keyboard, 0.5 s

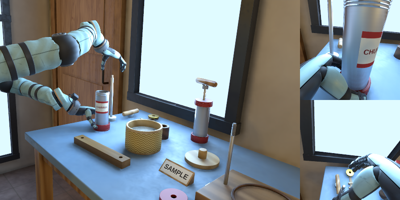R -158 145 1125, -11 89 45, 97 0 23, 71, tips 13 -2 105, 18 80 105, 3 81 105. L -182 367 1008, 69 64 -34, -44 0 -90, 61, tips 14 -3 104, 17 -77 105, 3 -77 106. Base. Camera 387, 2 24 97, 100 -7 0

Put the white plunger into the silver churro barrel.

R> d2 f49 i1 x38 thumb 0 20 0 index 0 -21 0 middle 0 -21 0 L> x15
